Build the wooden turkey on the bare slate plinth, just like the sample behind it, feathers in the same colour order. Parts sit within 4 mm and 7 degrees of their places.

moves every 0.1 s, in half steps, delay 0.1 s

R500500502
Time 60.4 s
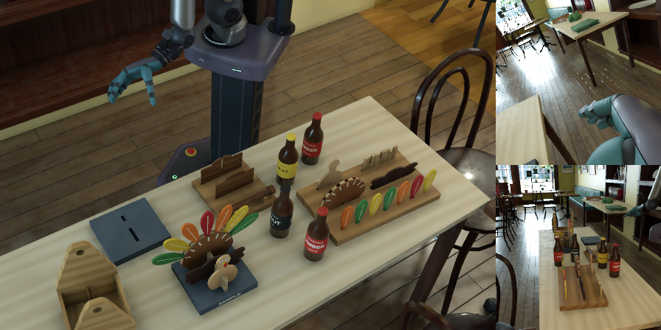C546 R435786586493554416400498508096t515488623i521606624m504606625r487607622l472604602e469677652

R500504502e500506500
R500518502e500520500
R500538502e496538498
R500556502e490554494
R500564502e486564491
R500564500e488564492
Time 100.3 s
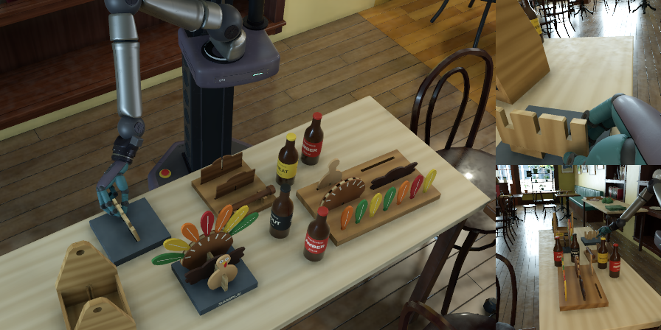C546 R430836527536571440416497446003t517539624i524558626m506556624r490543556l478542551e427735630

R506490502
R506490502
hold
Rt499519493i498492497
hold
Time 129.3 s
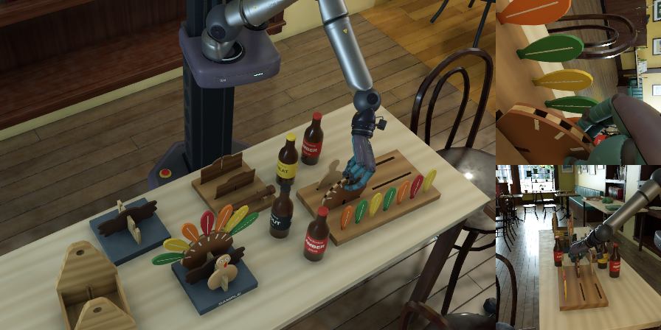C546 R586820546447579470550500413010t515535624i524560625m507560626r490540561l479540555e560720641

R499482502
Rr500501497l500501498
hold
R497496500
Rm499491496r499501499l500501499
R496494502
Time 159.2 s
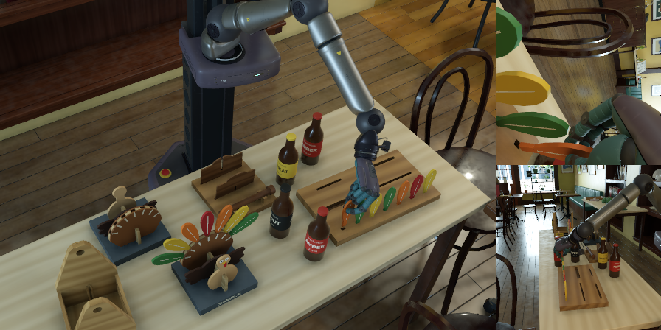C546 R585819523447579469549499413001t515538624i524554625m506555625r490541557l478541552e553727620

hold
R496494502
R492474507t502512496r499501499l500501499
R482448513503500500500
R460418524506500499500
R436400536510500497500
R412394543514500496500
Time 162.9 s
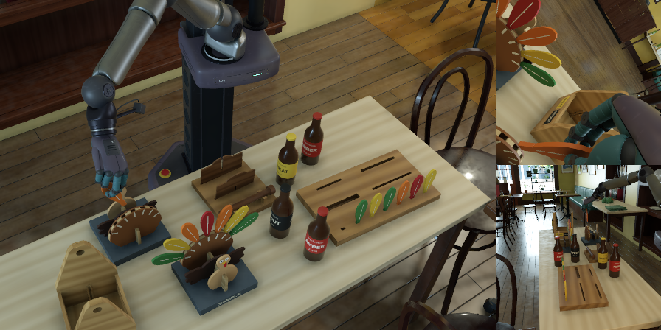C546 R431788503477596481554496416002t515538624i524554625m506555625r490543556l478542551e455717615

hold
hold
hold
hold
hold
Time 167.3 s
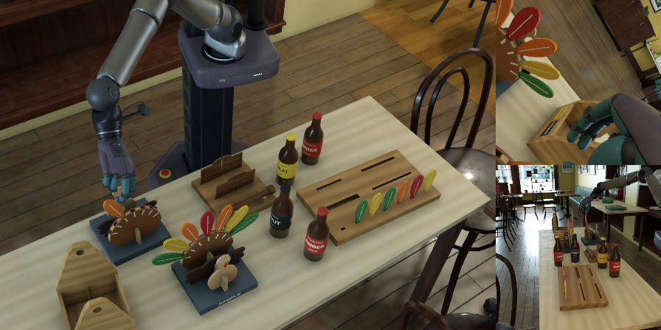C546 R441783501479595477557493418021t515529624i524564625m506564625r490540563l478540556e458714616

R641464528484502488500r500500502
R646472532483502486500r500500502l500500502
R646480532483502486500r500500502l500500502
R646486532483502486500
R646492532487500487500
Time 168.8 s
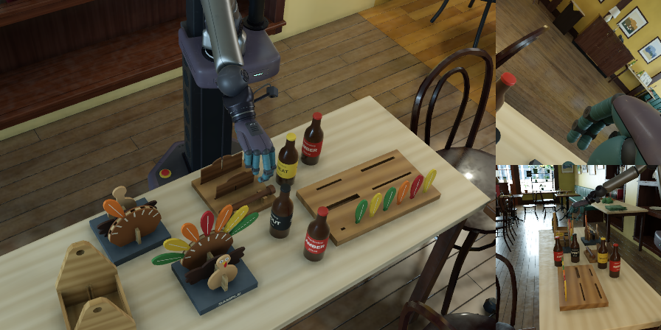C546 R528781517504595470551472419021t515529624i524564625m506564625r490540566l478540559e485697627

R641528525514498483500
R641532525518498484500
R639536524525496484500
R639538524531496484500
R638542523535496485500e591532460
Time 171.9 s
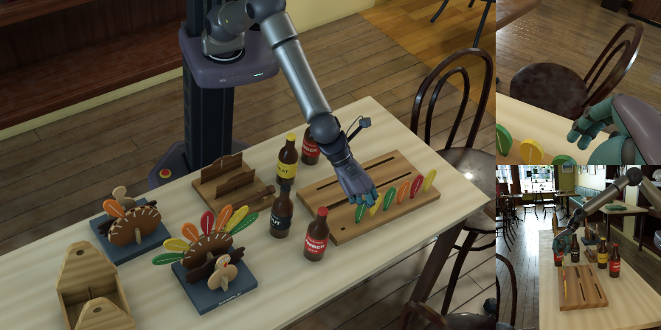C546 R595813528530594517550500413021t515529624i524564625m506564625r490540566l478540559e523718605

R497552500i500495500m500495500
R497550500t500504500i500495500m500495500
R498536503t500504500i500495500m500495500
Ri500495500m500495500
Rt500504500i500495500m500495500
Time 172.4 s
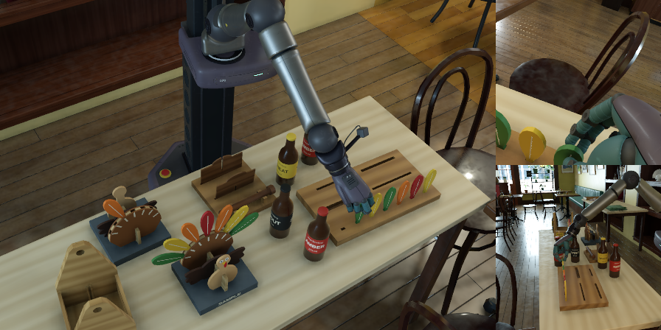C546 R595822528530594517550500413007t515535624i524557625m506557625r490540566l478540559e522723601

Rt500504500i500495500m500495500
Rt499500500i500496500m500497500
Rt500504499i499498499m500498499
Rt501510496i498497498m499497497r500500497l501500498
R497498500t501514495i498496498m499496497
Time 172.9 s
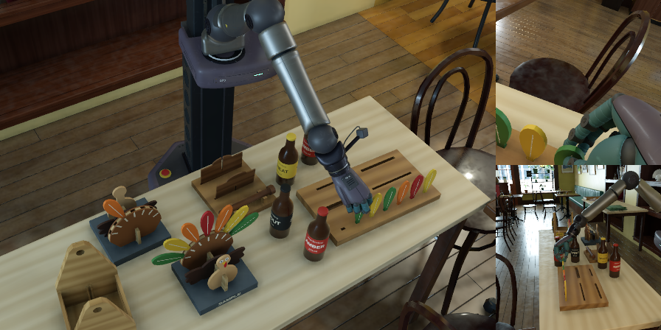C546 R595822528530594517550500413003t515536624i523554625m506554625r490540565l479540559e522723601

R497486500i499495498r500500497l501500497
R499470502i499493497m500494497r500500497
R499460502l501500498
R499460502i499494498r500500497l500500498
R499472502
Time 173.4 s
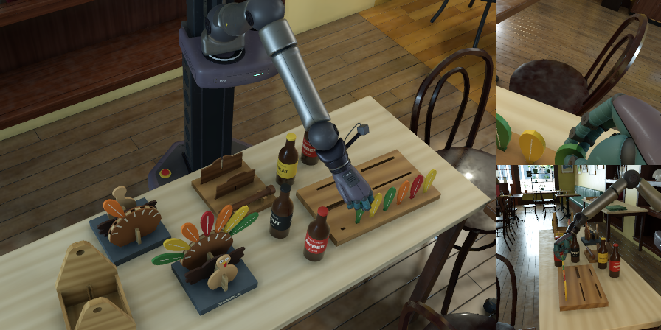C546 R595818528530594517549500413002t515537624i524554625m506554625r490540561l479540555e522720603

R499482502r500501497l500500498
hold
Rr500501498l500501498
hold
hold
R484480510502500501500r500501499l500501499
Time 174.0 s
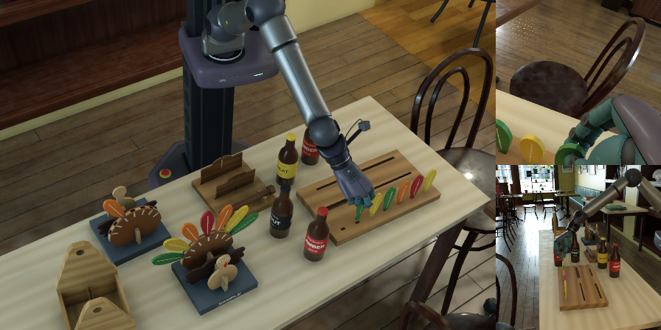C546 R595816528530594517550500413002t515537624i524554625m506554625r490541557l478541552e522719604

R465462521501500506500
R433450536500496516500
R405450549500492526500m499494498r499501499
R384458556500486536500
R371466553497484539500
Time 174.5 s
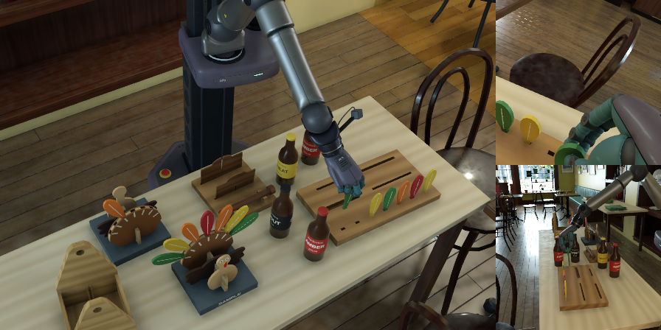C546 R582808535518597518552506415002t515537624i524554625m506554625r490542556l478542551e519709613

R362474549493482541500
R356482544486482540500
R352486538479484537500
R350492534471486533500
R350496529465490531500
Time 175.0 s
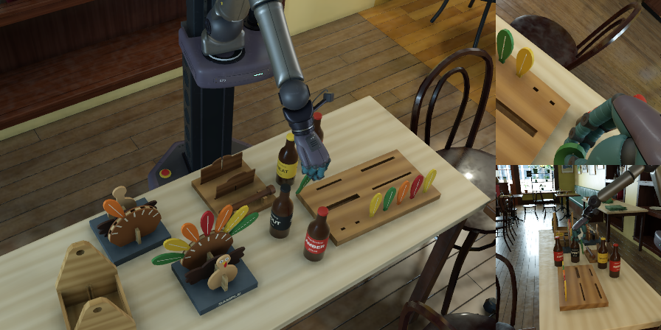C546 R553805542492599508559511420002t515537624i524554625m506554625r490542556l478542551e513699626

R350500524462492531500
R350502519461494530500
R349506513461494530500
R350510506460496532500
R350512499460498532500
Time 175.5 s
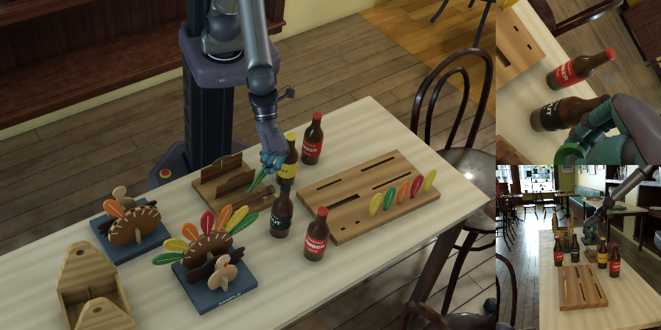C546 R524805544472594481561502421002t515537624i524554625m506554625r490542556l478542551e505693635

R352516490460502534500
R353518483461506536500e497508478
R356520475466508537500
R358520469470510538500
R369522462479510532500
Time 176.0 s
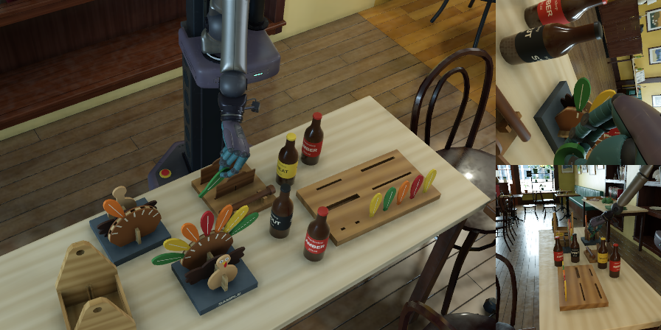C546 R494809540451578461559496419002t515537624i524554625m506554625r490542556l478542551e503695631

R386522460487506523500
R410518462493504512500
R434516471
R462510480
hold
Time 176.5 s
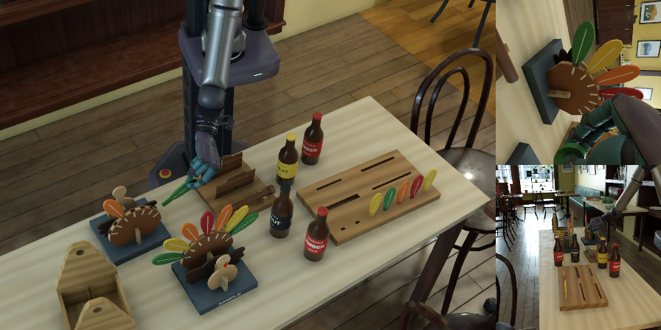C546 R477812532442570458556497418002t515537624i524554625m506554625r490542556l478542551e500700621

R492502497499500502500
hold
hold
hold
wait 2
R500498503
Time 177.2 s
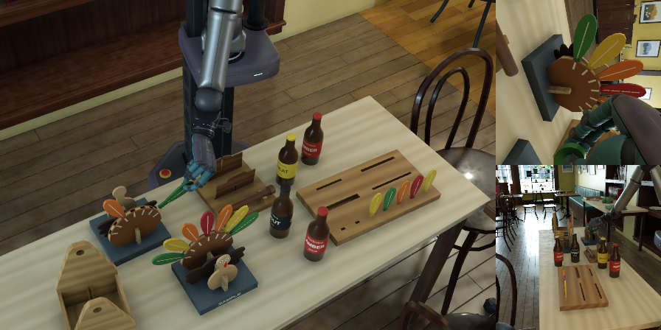C546 R476812532442570458556497418002t515537624i524554625m506554625r490542556l478542551e500700620

R500500503
hold
R500500503i498493497r500501500
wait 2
R500498500499498502500
R498498499497496500500
R497500498496494502500
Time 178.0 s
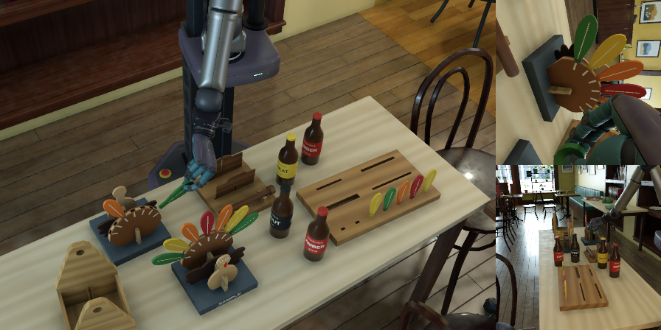C546 R477813532442569457557497418002t515537624i523554625m506554625r490543556l478542551e500700620

R497500498496494502500
R495500496
R495500496
R494500495
R494502495
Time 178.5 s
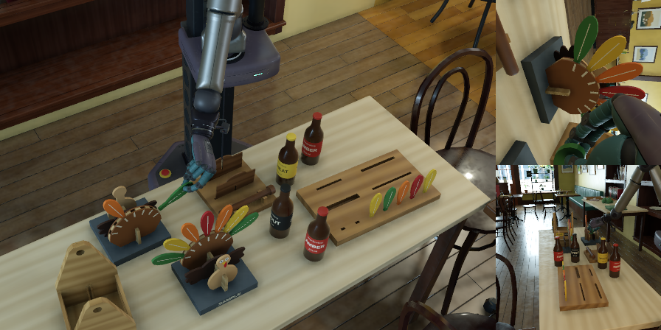C546 R476813531443568454559496420002t515537624i523554625m506554625r490543556l478542551e498701619

R494502495
R494502495t501511497m500494497
R489504494
R483506492
R477510487
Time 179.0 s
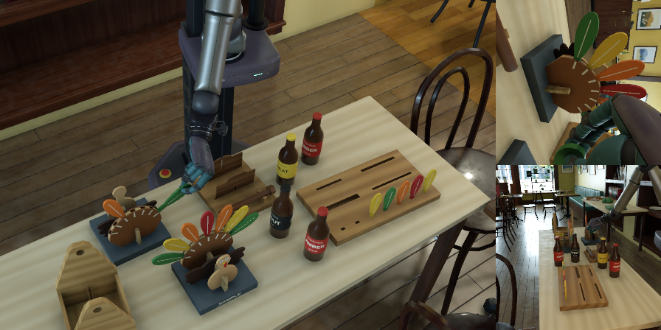C546 R475813530443568454559496420002t515537624i523554625m506554625r490543556l478542551e497702618

R475512483
R480510487
R488506493500502500500
hold
hold
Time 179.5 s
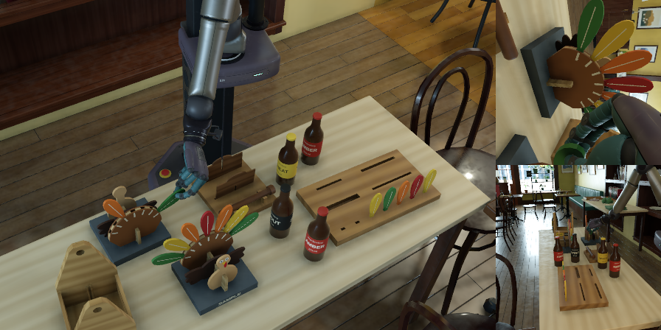C546 R471815527442568455559496419002t515537624i523554625m506554625r490543556l478542551e495704615

hold
hold
R500498503t500506498i500497499m500497498
Rt500499500i500499500m500499500
Rt500498500i500502500m500502500
R502496504t500496500i500504500m500504500
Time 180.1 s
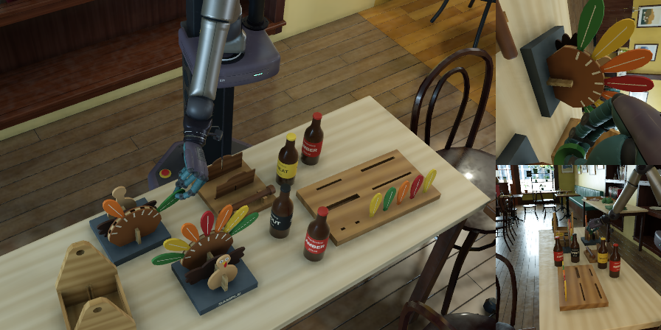C546 R471815527442568455559496419004t515536624i524554625m506554626r490543556l478542551e496704615

R516490512t500492500i501511501m500511500r500499502l500499501
R535480523498500499500t500494500i500509500m500509500r500500504l500499504
R561464533497500498500t500497500r500499504l500499503
R583448540492500497500l501499505
R599436543487500494500r500497504
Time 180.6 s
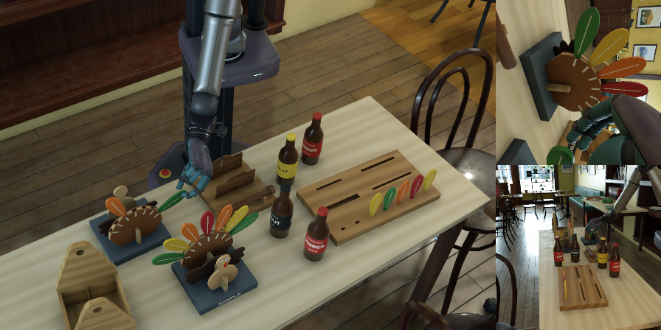C546 R477812530443568454559495419021t515529624i524564625m506564625r490542560l478540555e501700621

R610430541482502491500r500498504l501499504
R617430539474502487500
R622432536470502484500r500500502
R625436533467502484500r500500502e530482552
R627442530468504485500e529488541
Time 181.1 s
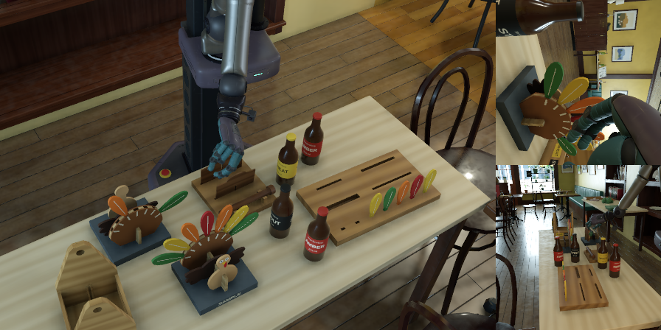C546 R500799537447565445557479421021t515529624i523565625m506565625r490540565l479539559e509694635

R630446526474504487500
R634452525480504489500
R638458520488504493500
R640464517492506497500
R641470515498506499500
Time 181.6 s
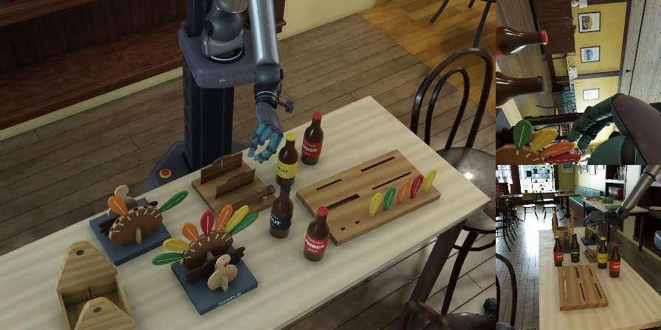C546 R526789541451559436553462424021t515529624i523565625m506565625r490540566l479539559e516693640

R644476515503506500500
R644484512
R645490510504504501500
R645498508504504501500
R645504508506504499500
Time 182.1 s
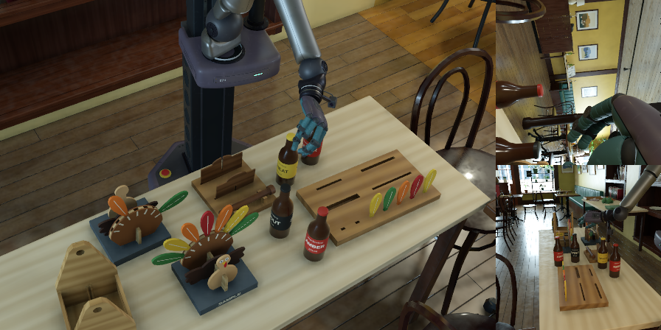C546 R554785543448560439550463422021t515529624i523565625m506565625r490540566l479539559e526697640

R644514505510504500500
R644522502515504504500
R641530500522504505500
R639540495528502507500
R635548495534502509500
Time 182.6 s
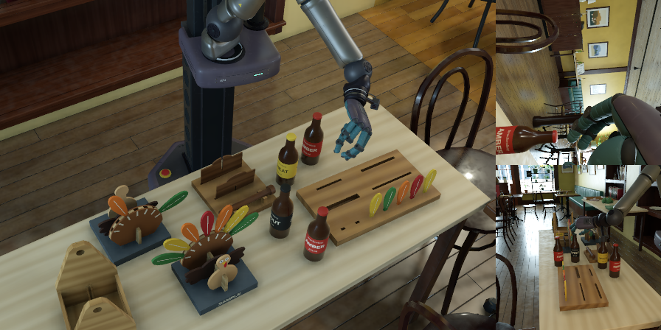C546 R583789544445564446548472417021t515529624i523565625m506565625r490540566l479539559e541707633

R631558492535500510500
R624568491534500509500
R617574491531498506500
R601578491525498504500
R583576492516498502500
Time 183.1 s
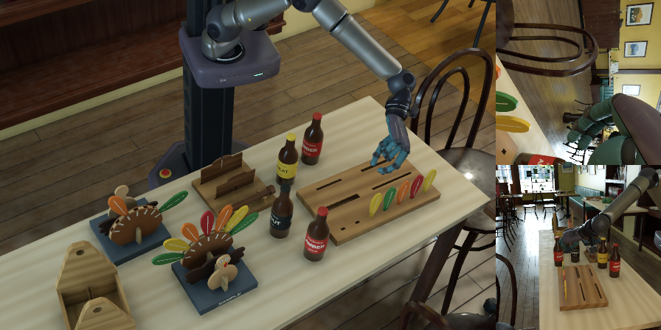C546 R608802542440570462549494413021t515529624i523565625m506565625r490540566l479539559e555727622

R558566495510500500500
R537550496
R517530498
hold
R500504500
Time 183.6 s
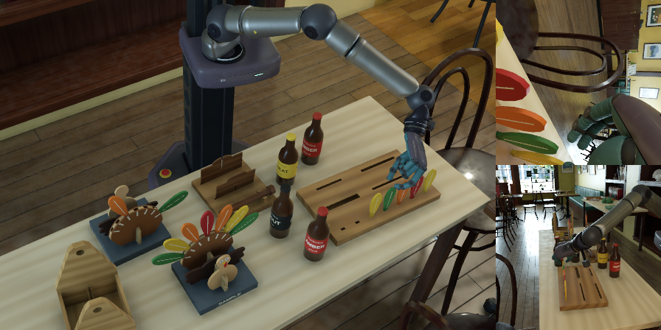C546 R618813541439572466549500413021t515529624i523565625m506565625r490540566l479539559e561739619

hold
hold
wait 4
R494496501
hold
hold
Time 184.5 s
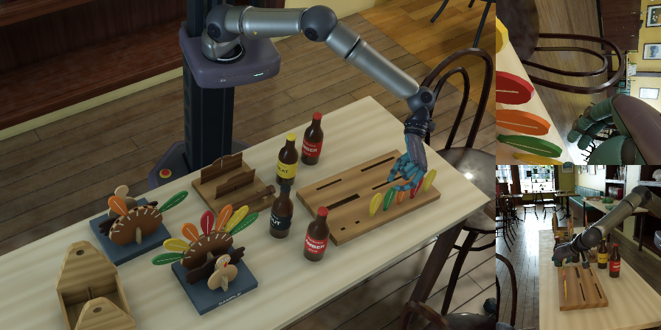C546 R618813541440572466549500413021t515529624i523565625m506565625r490540566l479539559e561739619

R497498500
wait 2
R498516503500498500500
R498534503t500505500i500495500m500495500
R498554503
R497560500t500505500i500495500m500495500
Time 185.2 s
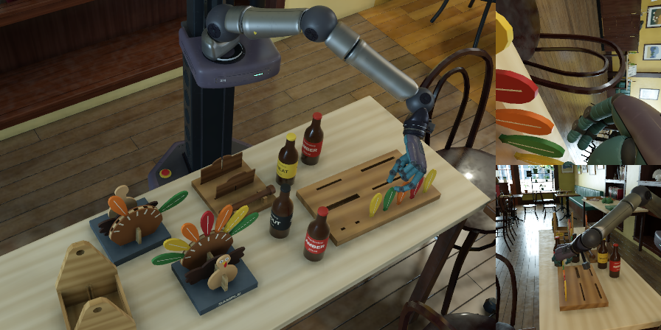C546 R618815541440572466549500413019t515530624i524564625m506564625r490540566l479539559e561740619

R497556500t500504500i500495500m500495500
R497544500t500504500i500495500m500495500
R498528503t500504500i500495500m500495500
Rt500505500i500495500m500495500
Rt500502499i500499499m500499499
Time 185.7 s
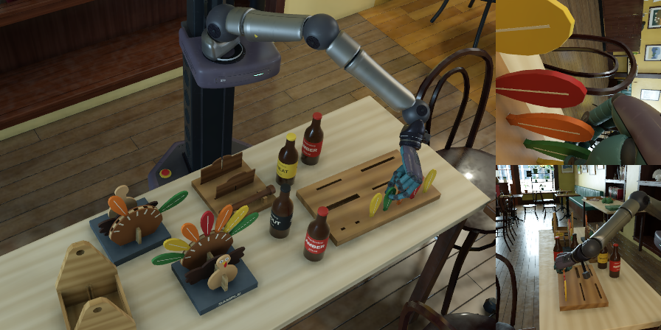C546 R618825541440572466550500413004t515536625i524555626m506555626r490540566l479539559e563746618

Rt501507497i499498498m500498498r500500499
R497500500t502512496i499496498m500496497r500500497l500500497
R497496500t502513495i499494498m500494497l501500497
R497482500t502512496r500500497
R497464500r500500497l501501498e498482509
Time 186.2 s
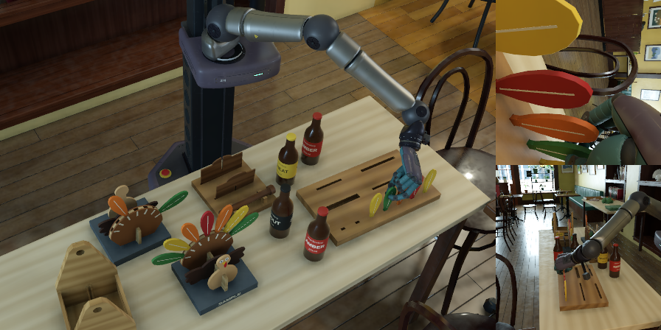C546 R618826541440572466550500413002t515538624i524555625m507555625r490540563l479539557e563745618

R497442500l501501498
R499424502r500500497l500500498
R497402500r500501497l500500498
R497382500
R497376500r500501498l500501498
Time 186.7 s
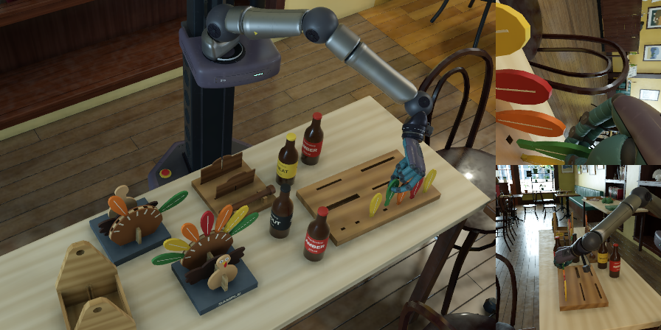C546 R618813541440572466550500413002t515538624i524555625m507555625r490540559l479540554e560738619

R496382502
R498404503
R498428503r500501499l500501499
R499456502
R497476500
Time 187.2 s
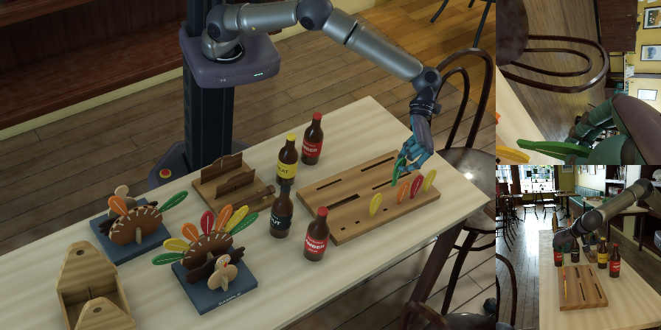C546 R618794541440572466550500413002t515538624i524555625m507555625r490541557l478541552e557731621

Rt502512496r499501499
hold
hold
hold
B503498502
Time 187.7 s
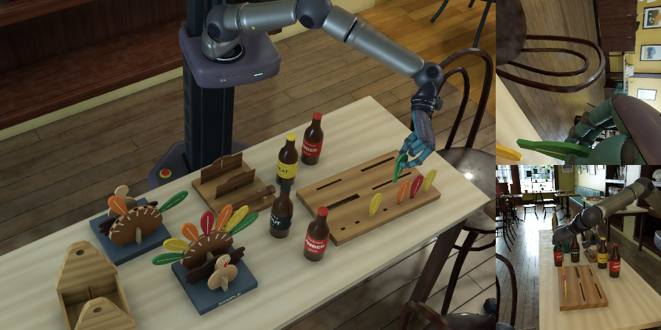C546 R618792541440572466549500413002t515538624i524555625m507555625r490542556l478542551e556731621

B511491507
R497498500 B523482515
B534473522
B542468527
B546465530
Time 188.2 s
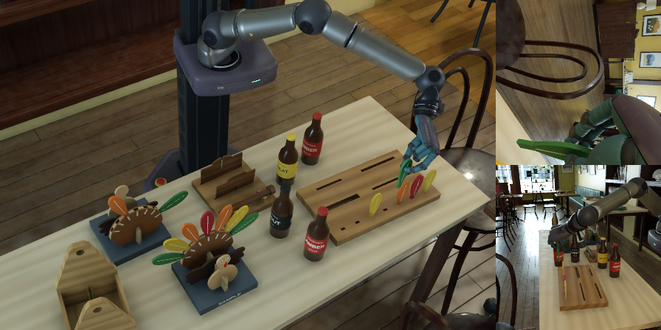C546 R621792533442572462555500416002t515538624i524555625m507555625r490542556l478542551e554730608

B546464531
B543466529
B536472524
B527479518
B516488511
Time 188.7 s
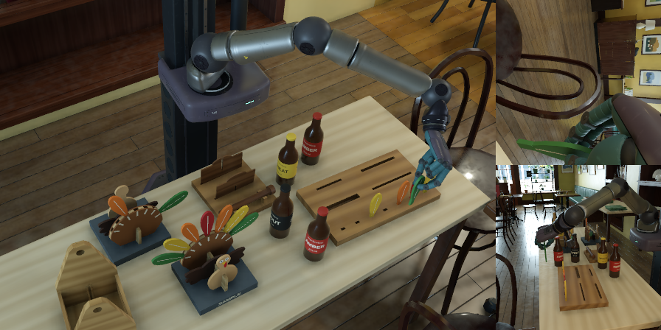C546 R627792521446572457563500422002t515538624i524555625m507555625r490542556l478542551e553731590

hold
hold
hold
hold
hold
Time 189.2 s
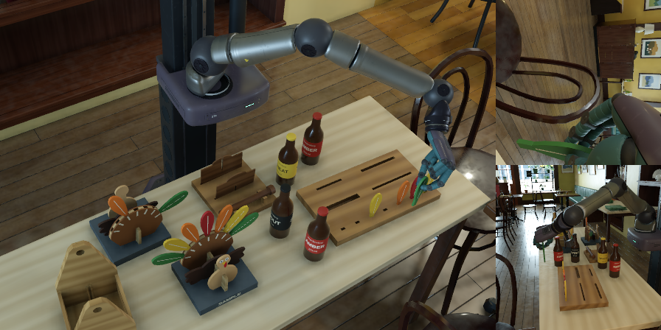C546 R628792521446572456563500423002t515538624i524555625m507555625r490542556l478542551e553730589

Rt503512496r500501499
hold
hold
R483476496
R465454491500500497500
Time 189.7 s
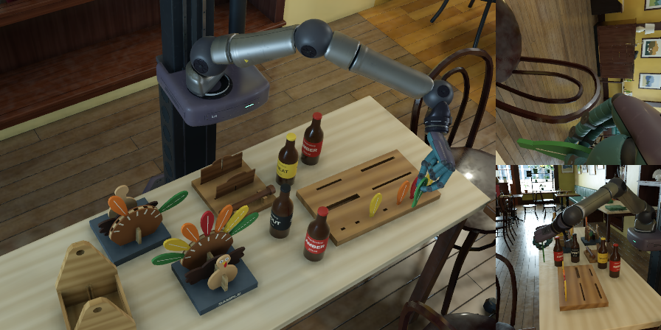C546 R627792520446572456563500423002t516538624i524555625m507555625r490543556l478542551e553730588

R433430482500502492500
R405420475499504484500
R381420470498508477500
R369424468499510472500
R360432467497510467500
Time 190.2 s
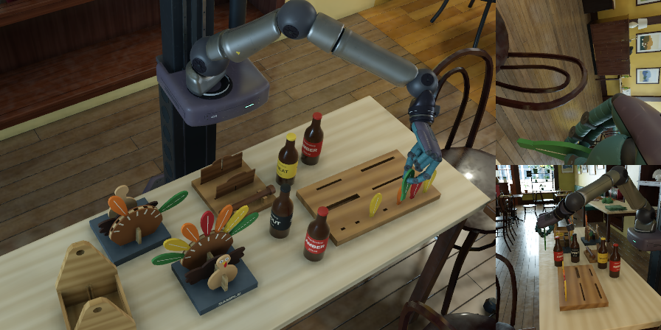C546 R610778515453577457561493421002t516538624i524555625m507555625r490543556l478542551e536712588

R356438468495510464500e376404539
R351446470491510463500
R349452469489510461500
R346458469489510461500
R346462469489508461500
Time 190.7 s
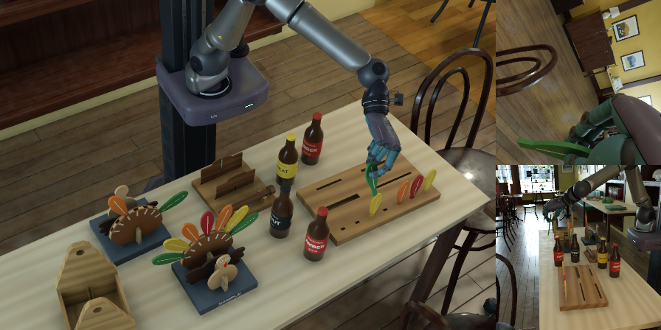C546 R583768509471584455551474418002t516538624i524555625m507555625r490543556l478542551e512695597

R344468471491508463500
R344472471492506464500
R343478472498502464500
R342482470502500466500
R342488470506496468500
